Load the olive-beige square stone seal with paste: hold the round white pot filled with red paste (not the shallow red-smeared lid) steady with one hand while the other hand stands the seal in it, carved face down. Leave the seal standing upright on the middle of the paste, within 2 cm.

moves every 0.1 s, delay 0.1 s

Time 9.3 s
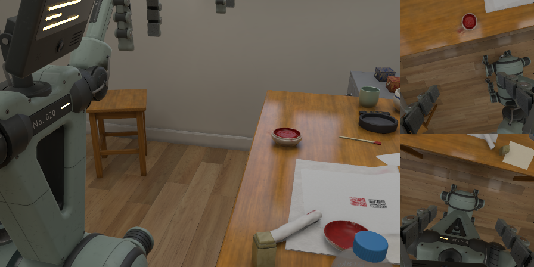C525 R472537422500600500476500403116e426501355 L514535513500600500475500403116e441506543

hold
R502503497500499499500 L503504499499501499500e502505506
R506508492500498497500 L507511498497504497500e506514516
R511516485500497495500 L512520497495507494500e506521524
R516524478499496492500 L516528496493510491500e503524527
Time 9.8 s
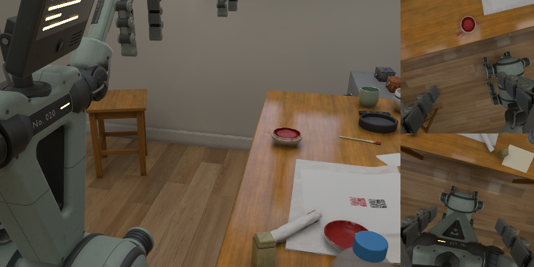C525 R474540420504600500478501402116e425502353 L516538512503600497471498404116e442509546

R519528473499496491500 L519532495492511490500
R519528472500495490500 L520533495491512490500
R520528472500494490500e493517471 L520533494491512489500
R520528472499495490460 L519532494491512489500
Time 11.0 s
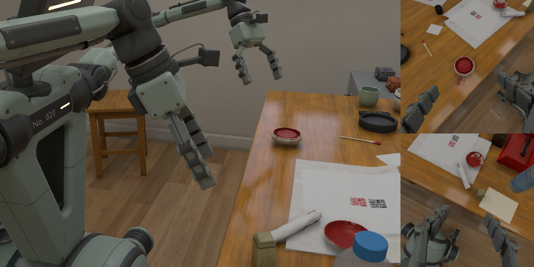C525 R501579382547588504504503400071e416532316 L542583504533579448422492438116e450559575

R521530477499495491500e492527484 L517533492491511490500
R523530480499495491500e494526485 L517532490492512490500
R520526486500496492500e498520490 L514527489493510491500
R515520494500497494500 L509520490495507493500
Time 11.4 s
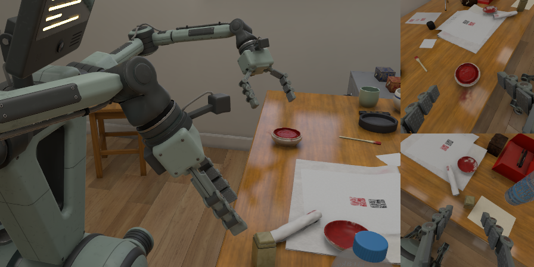C525 R510592374558581508512501401064e413543310 L549597500534566433412498453116e452567576

R508511499499498496500 L505511494497504496500
R503504500 L502504498
hold
hold
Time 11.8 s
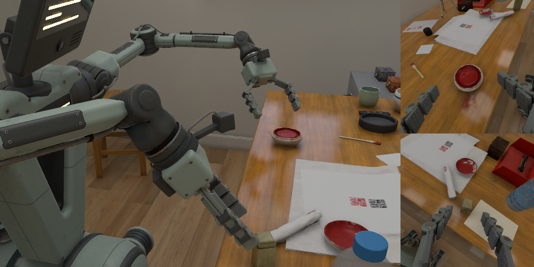C525 R512595374561579508514500401064e414544309 L551600498534563430410500457116e452567576

R501501500 L500501499
R505506501 L502506495
R510513501500499500500 L505513490
R515520502 L507520485
R517522502500499500460 L507523484500500500460
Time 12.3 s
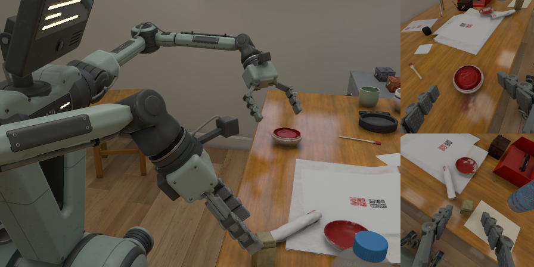C525 R514598374561579508514500401064e416544310 L552603496534563430410500457116e454564575

R514518502500499500460 L506519487500500499460
R509512502501499499460 L504512491499500499460
R504506501 L502506495
R501502500500500500500 L501502499500500500460
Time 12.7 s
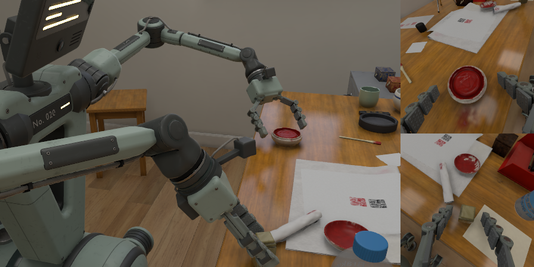C525 R521606375561579510516500401063e422546311 L554611490534563430410500457111e459559572

R500500500500500500460
R500499500500500500460
R500500500500500500465
hold
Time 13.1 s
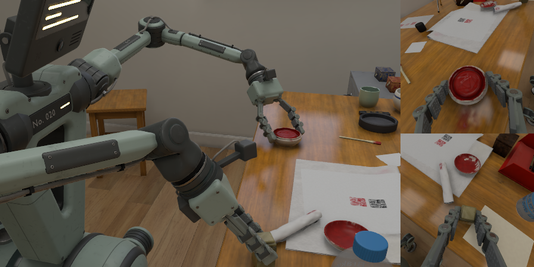C525 R521607375561579510516500401030e422546311 L554611490534563430410500457079e459559572

L500500500500500500493
L500500500500500500504
hold
hold
R500489500e498493503
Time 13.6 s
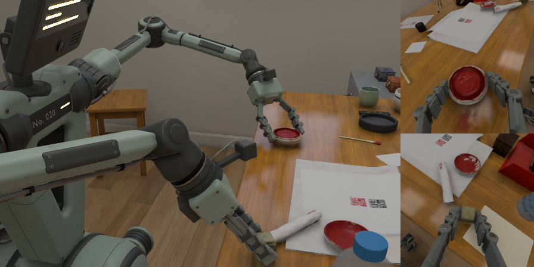C525 R521607375561579510516500401029e422546311 L554611490534563430410500457079e459559572

R501477502
R504467513500499500500
R507465525
R511476539499498500500e526475523
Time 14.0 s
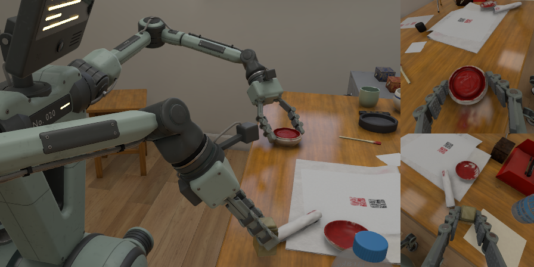C525 R522596379561579510516500401029e425540315 L554611490534563430410500457079e459559572

R514491548500497500500e534477528
R516498552500497499500e537482530
R515500552500497499500e536485532
R515500552501496499500e534488534
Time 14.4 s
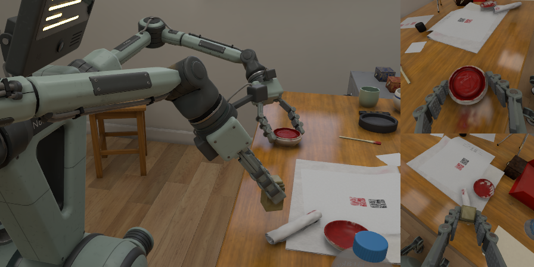C525 R527592397560579511519500402029e437532325 L554611490534563430410500457079e459559572

R515499551501496500500e532490535
R515500551501497500500e531493537
R515500552500497499500e530495539
R515500552500497499500e528497540
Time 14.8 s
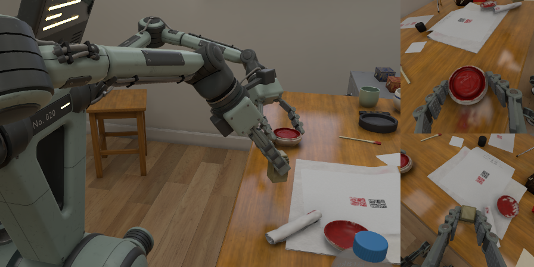C525 R534592420559580515524500403029e452527341 L554611490534563430410500457079e459559572

R515499552501497499500e525499540
R515500552501497499500e523502541
R515499552501496499500e521504542
R516499552501496499500
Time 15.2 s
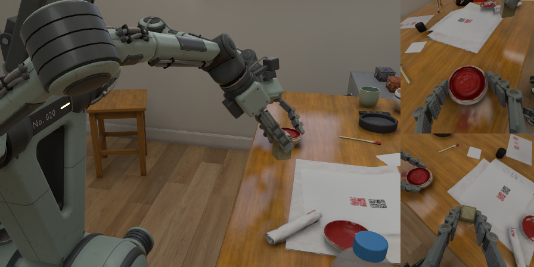C525 R541592446558579518529500404029e466527365 L554611490534563430410500457079e459559572

R516499551501497499500
R516499551500497499500
R516500551500497499500
R515500551501497499500
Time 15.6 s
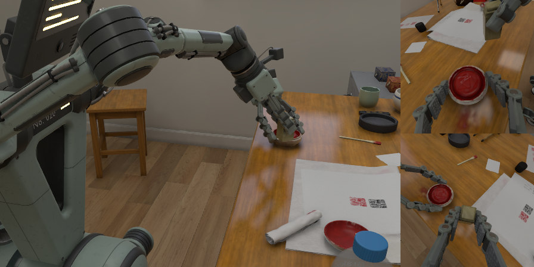C525 R547592466557580520533500406029e472531380 L554611490534563430410500457079e459559572

R515502549501497499500
R511508535501497499500
R507513519
R505509507500499498500
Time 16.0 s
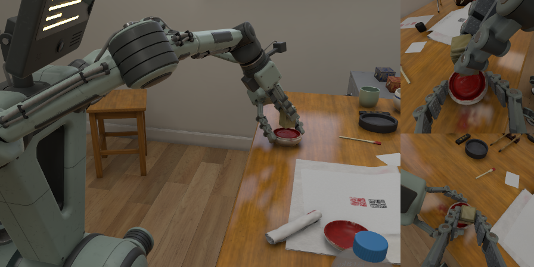C525 R553595487556580523538500407029e476539400 L554611490534563430410500457079e459559572

R502503502500499499500
hold
hold
hold
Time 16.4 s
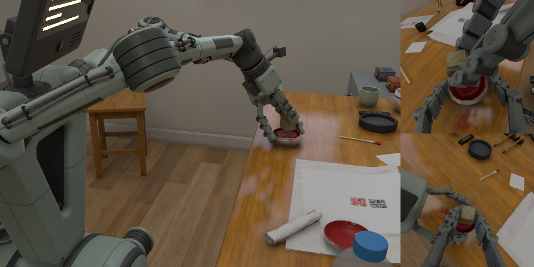C525 R554596489557579524538500408029e477540401 L554611490534563430410500457079e459559572

hold
R500505499
R500511499
R500511500
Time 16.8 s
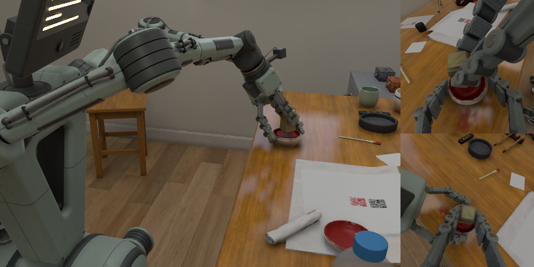C525 R554598488557579524538500408029e477540401 L554611490534563430410500457079e459559572

R500507500e500499502
R500503500
hold
R500501500
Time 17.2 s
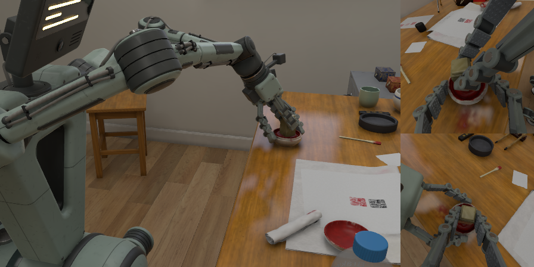C525 R554600488557579524538500408029e477541401 L554611490534563430410500457079e459559572

hold
R500501500500500500517
hold
hold
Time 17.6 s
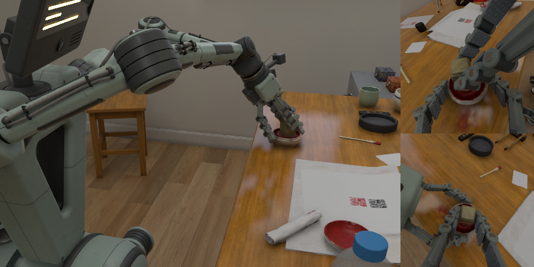C525 R554600488557579524538500408029e477541401 L554611490534563430410500457079e459559572

hold
hold
hold
hold
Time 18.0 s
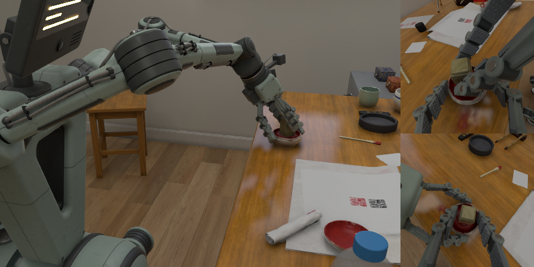C525 R554601488557579524538500408046e477541401 L554611490534563430410500457079e459559572

hold
R499499499 L500500500500500500531
R494492497
R488482495
R480471492
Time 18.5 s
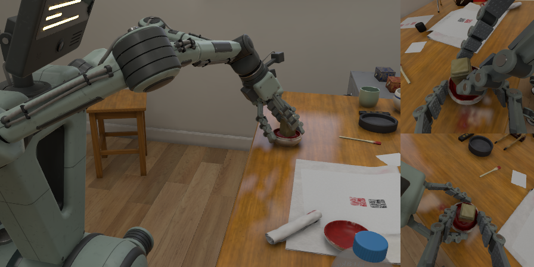C525 R551597487557579524538500408046e476538398 L554611490534563430410500457081e459559572

R473463489
R470458487
R470459488
R476467490
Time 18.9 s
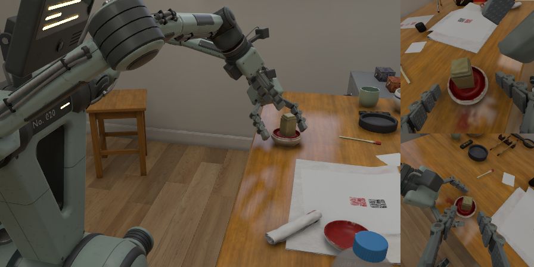C525 R540582483557578524538500408046e471529392 L554611490534563430410500457110e459559572

R483477493 L500499501
R491488497 L498493505
R497496499 L495485510
L491475517
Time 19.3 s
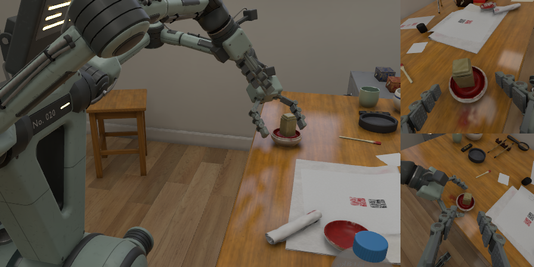C525 R534573480557579524538500408046e467522387 L553608492534563430410500457110e457561573

L489468523
L488464526
L488465525
L490472520
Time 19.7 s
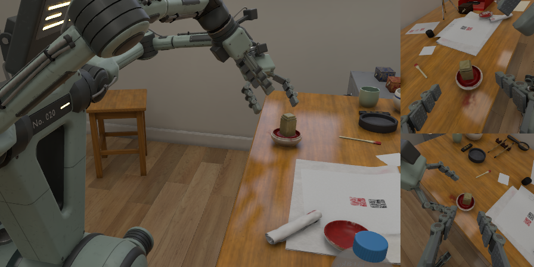C525 R534573480557579524538500408046e467522387 L549595502534563430410500456110e451570577

L493482514
L496491507
hold
hold
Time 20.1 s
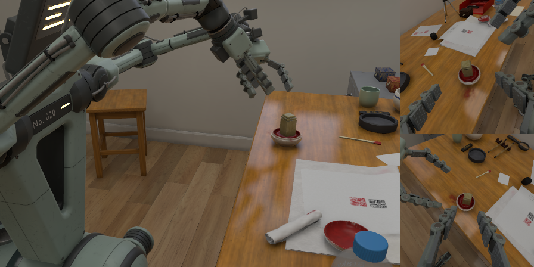C525 R534573480557579524538500408046e467522387 L546587507534563430410500457110e450577577

hold
hold
hold
hold
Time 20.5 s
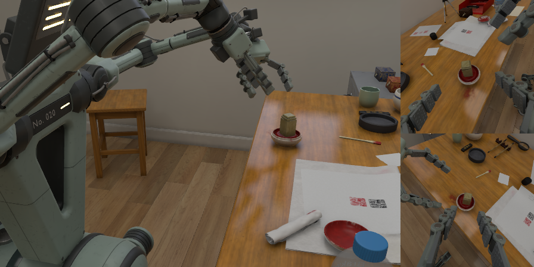C525 R534573480557579524538500408046e467522387 L546588507534563430410500457110e450577577

hold
hold
hold
hold
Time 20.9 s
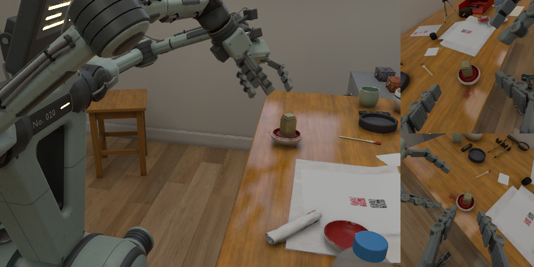C525 R534573480557579524538500408046e467522387 L546588507534563430410500457110e450577577

hold
hold
hold
hold
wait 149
done
